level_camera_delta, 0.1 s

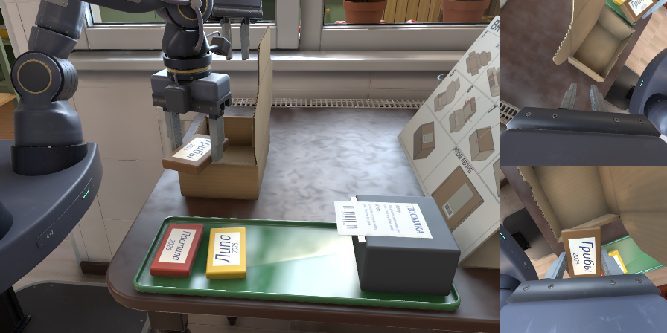R -94 294 596, 0 100 0, 91 0 -41, 63. L -35 221 907, 3 90 -43, -93 -13 -35, 27. Base. Camera 410, -1 48 88, 100 3 0

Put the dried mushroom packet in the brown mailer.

R508502548501486500493 L500500500500500500500 B500500500
